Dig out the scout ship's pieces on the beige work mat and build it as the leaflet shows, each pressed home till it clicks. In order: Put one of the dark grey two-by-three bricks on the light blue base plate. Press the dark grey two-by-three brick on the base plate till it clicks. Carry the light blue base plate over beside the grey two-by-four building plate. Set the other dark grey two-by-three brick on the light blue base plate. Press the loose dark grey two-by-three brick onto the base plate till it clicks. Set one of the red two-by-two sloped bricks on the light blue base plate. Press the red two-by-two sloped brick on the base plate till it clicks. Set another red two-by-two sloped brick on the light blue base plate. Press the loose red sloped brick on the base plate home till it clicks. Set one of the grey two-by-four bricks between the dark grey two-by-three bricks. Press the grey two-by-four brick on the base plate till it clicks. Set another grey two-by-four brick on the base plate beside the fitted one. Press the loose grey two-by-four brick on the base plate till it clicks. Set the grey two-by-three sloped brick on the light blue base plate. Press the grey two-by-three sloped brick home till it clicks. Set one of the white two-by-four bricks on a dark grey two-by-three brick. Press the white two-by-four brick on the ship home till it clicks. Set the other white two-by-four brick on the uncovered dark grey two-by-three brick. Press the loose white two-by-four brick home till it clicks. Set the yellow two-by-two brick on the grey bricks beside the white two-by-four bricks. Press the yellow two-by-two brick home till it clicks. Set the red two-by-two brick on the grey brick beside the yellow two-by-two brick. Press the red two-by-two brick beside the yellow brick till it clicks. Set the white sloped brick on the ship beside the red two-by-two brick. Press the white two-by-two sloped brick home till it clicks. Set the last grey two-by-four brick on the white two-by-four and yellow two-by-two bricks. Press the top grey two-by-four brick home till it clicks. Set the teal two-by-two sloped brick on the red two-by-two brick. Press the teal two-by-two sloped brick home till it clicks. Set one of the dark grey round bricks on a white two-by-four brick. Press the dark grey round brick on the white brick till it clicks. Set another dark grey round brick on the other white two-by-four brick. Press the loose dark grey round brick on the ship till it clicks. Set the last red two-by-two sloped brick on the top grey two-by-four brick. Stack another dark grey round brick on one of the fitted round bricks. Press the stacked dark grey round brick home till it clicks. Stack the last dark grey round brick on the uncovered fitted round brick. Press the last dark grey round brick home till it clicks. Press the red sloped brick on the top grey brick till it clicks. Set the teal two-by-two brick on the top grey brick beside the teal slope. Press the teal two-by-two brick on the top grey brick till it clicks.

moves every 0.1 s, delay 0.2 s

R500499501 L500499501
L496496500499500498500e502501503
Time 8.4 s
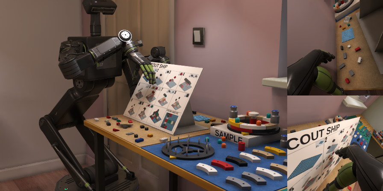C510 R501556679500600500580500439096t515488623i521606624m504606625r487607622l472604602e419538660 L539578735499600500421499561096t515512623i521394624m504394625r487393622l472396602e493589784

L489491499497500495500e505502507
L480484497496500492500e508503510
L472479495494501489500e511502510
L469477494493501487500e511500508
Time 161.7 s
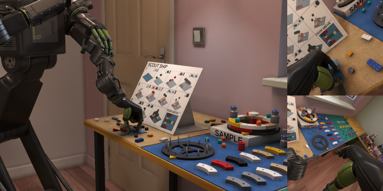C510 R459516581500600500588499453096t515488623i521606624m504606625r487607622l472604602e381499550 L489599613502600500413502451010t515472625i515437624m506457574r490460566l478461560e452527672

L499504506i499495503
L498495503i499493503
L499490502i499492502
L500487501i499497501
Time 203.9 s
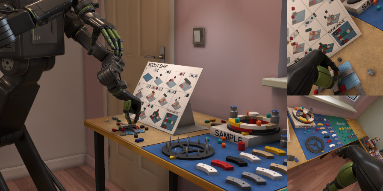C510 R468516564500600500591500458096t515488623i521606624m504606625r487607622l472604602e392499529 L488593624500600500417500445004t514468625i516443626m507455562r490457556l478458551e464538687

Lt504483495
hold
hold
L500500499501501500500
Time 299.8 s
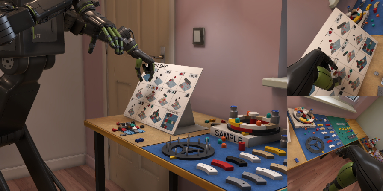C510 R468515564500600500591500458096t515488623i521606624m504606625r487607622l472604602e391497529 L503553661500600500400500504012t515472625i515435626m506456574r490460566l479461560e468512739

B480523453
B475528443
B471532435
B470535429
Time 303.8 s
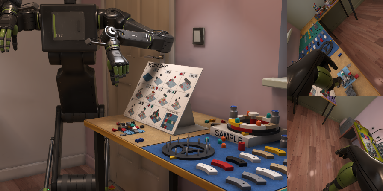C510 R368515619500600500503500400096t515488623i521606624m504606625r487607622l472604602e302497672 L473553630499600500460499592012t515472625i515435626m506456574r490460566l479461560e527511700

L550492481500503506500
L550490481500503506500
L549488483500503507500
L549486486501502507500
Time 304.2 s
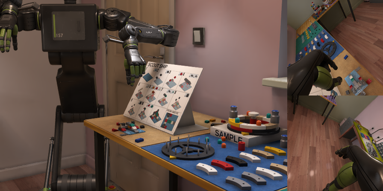C510 R368515619500600500503500400096t515488623i521606624m504606625r487607622l472604602e302497672 L493551622491600501464496593012t515472625i515435626m506456574r490460566l479461560e533503709

L549482489501502506500
L548479492501502506500
L547477498502502505500
L546474503503503505500
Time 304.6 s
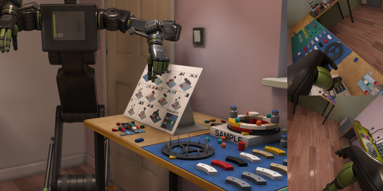C510 R368515619500600500503500400096t515488623i521606624m504606625r487607622l472604602e302497672 L514545616480598503468491594012t515472625i515435626m506456574r490460566l479461560e536498713

L544472509504503504500
L542472514504504503500
L540474520505505501500
L540478525505507498500
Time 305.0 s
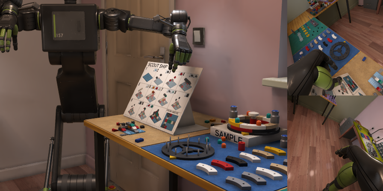C510 R368515619500600500503500400096t515488623i521606624m504606625r487607622l472604602e302497672 L534534619473596508472484595012t515472625i515435626m506456574r490460566l479461560e537495713

L541487527506509496500
L541497527506511494500e500493498
L541509524505511492500e500495498
L541518520504511490500
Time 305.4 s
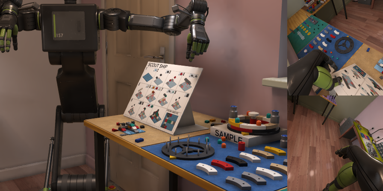C510 R368515619500600500503500400096t515488623i521606624m504606625r487607622l472604602e302497672 L553527630477596519483477596012t515472625i515435626m506456574r490460566l479461560e537491714

L538526516503510490500
L536531513501508491500
L534536511500506491500
L531536509499504491500
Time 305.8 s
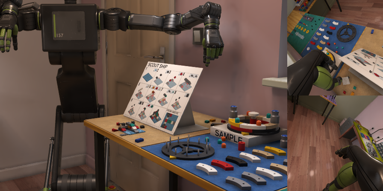C510 R368515619500600500503500400096t515488623i521606624m504606625r487607622l472604602e302497672 L571536638493596527494473596012t515472625i515435626m506456574r490460566l479461560e537492712

L523531507498502492500
L515522505498500494500
L507511504
hold
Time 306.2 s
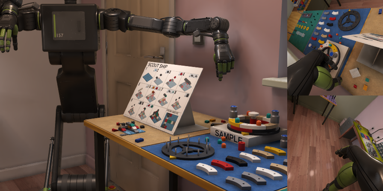C510 R368515619500600500503500400096t515488623i521606624m504606625r487607622l472604602e302497672 L584551642506597526496475597012t515472625i515435626m506456574r490460566l479461560e536496711

hold
hold
hold
hold
L498498501
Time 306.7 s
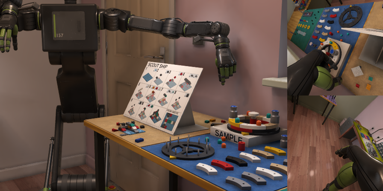C510 R368515619500600500503500400096t515488623i521606624m504606625r487607622l472604602e302497672 L585553642507597525495475597012t515472625i515435626m506456574r490460566l479461560e536496711

L497497501
hold
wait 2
L494504497498501499500
L491511494497502498500
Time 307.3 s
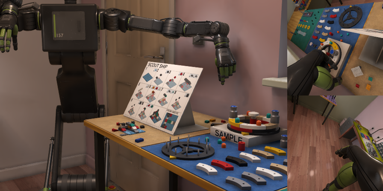C510 R368515619500600500503500400096t515488623i521606624m504606625r487607622l472604602e302497672 L585553642507597525495475597012t515472625i515435626m506456574r490460566l479461560e536496712

L497526498497500498500
L506540504496497498500
L512547509496493498500
L515545512495489498500
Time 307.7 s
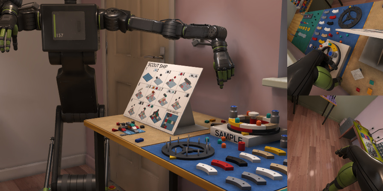C510 R368515619500600500503500400096t515488623i521606624m504606625r487607622l472604602e302497672 L584561640509597521495479598012t515472625i515435626m506456574r490460566l479461560e535501713

L514540514495487497500
L512534516495485496500
L507528517496484495500e503504515
L504523517496483494500
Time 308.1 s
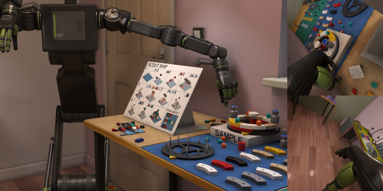C510 R368515619500600500503500400096t515488623i521606624m504606625r487607622l472604602e302497672 L590581646510598517477486596012t515472625i515435626m506456574r490460566l479461560e534508716

L501518518497483494500
L498515518498484494500
L496513517499484493500
L495511516499484493500
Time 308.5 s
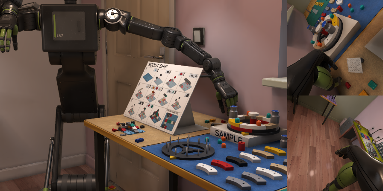C510 R368515619500600500503500400096t515488623i521606624m504606625r487607622l472604602e302497672 L592591653515598515454493588012t515472625i515435626m506456574r490460566l479461560e536506723

L496507513499487495500
L498503510499491496500
L498501505500495497500
L498499502500498499500
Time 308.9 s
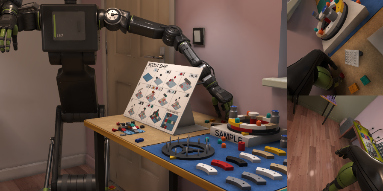C510 R368515619500600500503500400096t515488623i521606624m504606625r487607622l472604602e302497672 L591596659520596517437499578012t515472625i515435626m506456574r490460566l479461560e537505726

hold
hold
L500505501
L500511501500501500500
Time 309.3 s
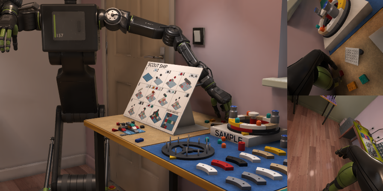C510 R368515619500600500503500400096t515488623i521606624m504606625r487607622l472604602e302497672 L591596660521596518435500576012t515472625i515435626m506456574r490460566l479461560e537505726

L499511501
L499506501
L499502501
hold
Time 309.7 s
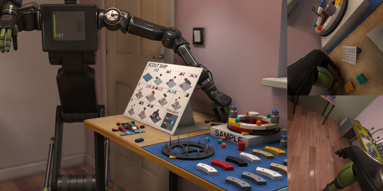C510 R368515619500600500503500400096t515488623i521606624m504606625r487607622l472604602e302497672 L591600660521596518435500576012t515472625i515435626m506456574r490460566l479461560e536508724

Li500498500
hold
Lt500494500i500505500
hold
hold
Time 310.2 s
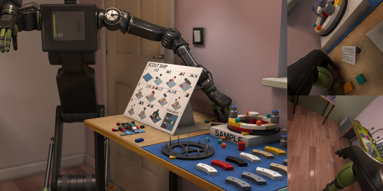C510 R368515619500600500503500400096t515488623i521606624m504606625r487607622l472604602e302497672 L591600660521596518435500576012t515472624i515435625m506456574r490460566l479461560e536509724

L499501502t500495500i501508500
Lt500495500
Lt500498499i501505498
Lt501492497i502510496m500500498r500500499l500500499
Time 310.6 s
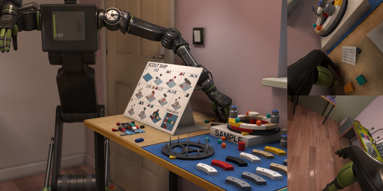C510 R368515619500600500503500400096t515488623i521606624m504606625r487607622l472604602e302497672 L591600659521596517435500576005t515467625i515438627m506456574r490460566l479461560e536508724

Lt501487495i502515494m500500497r500500497l501500497
Lt502485495i503516495
Lm500500497r500500497
Li503516494m500500497r500500497l501500497
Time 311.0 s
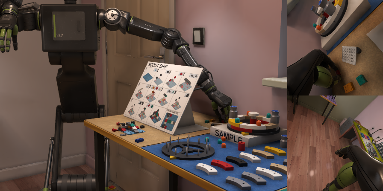C510 R368515619500600500503500400096t515488623i521606624m504606625r487607622l472604602e302497672 L591600659521596517435500576003t515466624i515440626m506456573r490460565l479461559e536509724

Lm500500497
Li502516494m500500497r500500497
L498500502m500500497r500499497l500500498
L498494502
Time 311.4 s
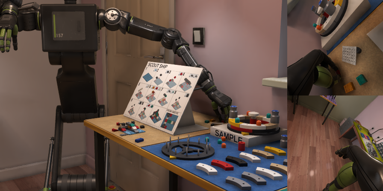C510 R368515619500600500503500400096t515488623i521606624m504606625r487607622l472604602e302497672 L591600660521596518435500576003t515466624i516440626m506456569r490460561l479461555e536509724

L498487501m500500497r500499498l500499498
L501478497500500503500t501490497i502511497m500500497r500499498l500499498
L502472492501500508500t500494498i501507498
L503462486502499512500r499498499l500499499
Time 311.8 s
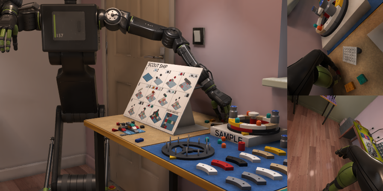C510 R368515619500600500503500400096t515488623i521606624m504606625r487607622l472604602e302497672 L591597659520596518435499576003t515466624i516440626m507456566r490459558l479460553e537505725

L501453481502499515500l500499500
L499448481502500516500t501493498m500500501r500499501
L497448482503500515500
L494448484504500513500
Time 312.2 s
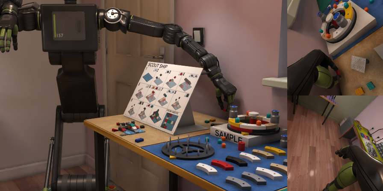C510 R368515619500600500503500400096t515488623i521606624m504606625r487607622l472604602e302497672 L592580652502598520435486575004t515467624i516440626m507456564r490458557l478459552e537501720

L491448486504499511500
L488448488504498509500l500500501
L485449489505497508500t501491498i501509498
L480451491505496507500t501489497i501510497m500499499r499500499l500500499
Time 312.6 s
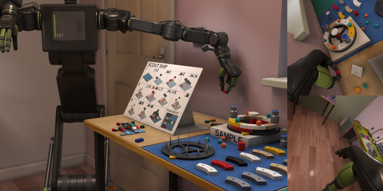C510 R368515619500600500503500400096t515488623i521606624m504606625r487607622l472604602e302497672 L589558645483595525439470573004t515467624i516440626m507456565r490458558l478459552e535497709

L474452492505495505500t502488496i502512496
L468456493506492502500t501487496i502513495m500499498r500499498
L462462494506489500500t502486496i503514495r500499499
L457471496505486499500t502485495i503515495
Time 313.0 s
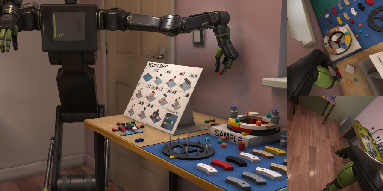C510 R368515619500600500503500400096t515488623i521606624m504606625r487607622l472604602e302497672 L581540641473592529438461568004t515466624i515440626m507455564r490458557l478459552e533492704

L454480496504484498500l500499500
L453492496504483497500
L455501497503482497500
L457509497503482497500e498505498
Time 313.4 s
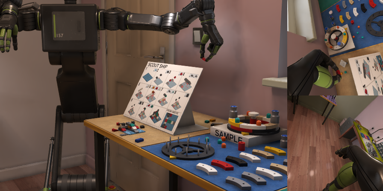C510 R368515619500600500503500400096t515488623i521606624m504606625r487607622l472604602e302497672 L561526637469590529424458549003t516466624i517440626m507455563r490457556l478458551e535491706

L458515497502482497500
L460519496501482497500
L461523496501482496500t502488496i501513495r500500499
L462525496501483496500t501492498i500509497
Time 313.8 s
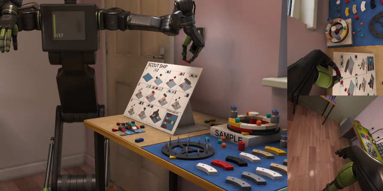C510 R368515619500600500503500400096t515488623i521606624m504606625r487607622l472604602e302497672 L543531635466591524411461525003t516465624i517440626m507455563r490457556l478458551e534494705

L462528496501483496500t501494499i500507498m500500501r500501500l501501500
L463531496501482496500m500501501r500501501l501501501e489513485
L463533496501482495500t501493498m500501502e489507484
L463535496501483494500r500500501e487507482
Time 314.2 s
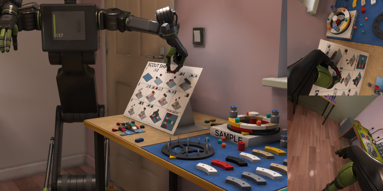C510 R368515619500600500503500400096t515488623i521606624m504606625r487607622l472604602e302497672 L526544632467593517406466500004t516467625i515440626m507455563r490457556l478458551e530500699

L464536497501483494500e483509477
L464538497502483494500e479511475
L464539498503483494500e475511472
L463539499504485493500e471511471
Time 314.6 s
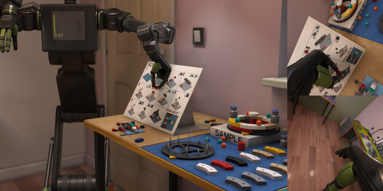C510 R368515619500600500503500400096t515488623i521606624m504606625r487607622l472604602e302497672 L511560630472595511406475475004t516466624i515440626m507456565r490458557l478459552e523504690

L463539499506486493500t501491497i502509497e465515471
L463539501508487493500t500493498i501508498m500500499
L464537503509488494500t500492498
L470529504508492495500t501491497i501510497
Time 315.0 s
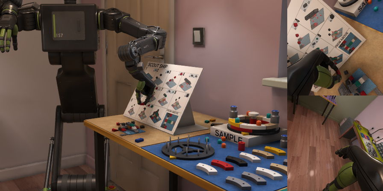C510 R368515619500600500503500400096t515488623i521606624m504606625r487607622l472604602e302497672 L495578629479597513413488453003t516466624i516440626m507456565r490458557l478459552e509511678

L479520505507495496500t501489497i502511496m500499499r500499499l500500499
L489510503t501491498i501510497
L497502502501499500500t501493498i501507498
Lm500500501l501500501
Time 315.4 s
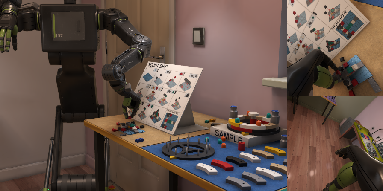C510 R368515619500600500503500400096t515488623i521606624m504606625r487607622l472604602e302497672 L484590630484596522418500443004t516466624i516440626m507455563r490457557l478459552e495517672

Lr500501501
L500499501m500501502
hold
L500500500
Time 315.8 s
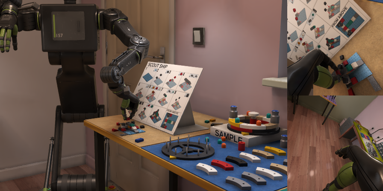C510 R368515619500600500503500400096t515488623i521606624m504606625r487607622l472604602e302497672 L484590630484596523418500442004t516466624i515440626m507455564r490457557l479459552e495517672

L501500500
hold
hold
L501502501500504500500
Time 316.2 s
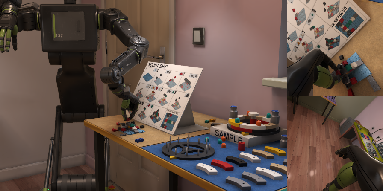C510 R368515619500600500503500400096t515488623i521606624m504606625r487607622l472604602e302497672 L484590630484596523418500442004t516466624i515440626m507456565r490458558l479459552e495518672

L502505500500507501500
L501506501
L500503501
L500501501
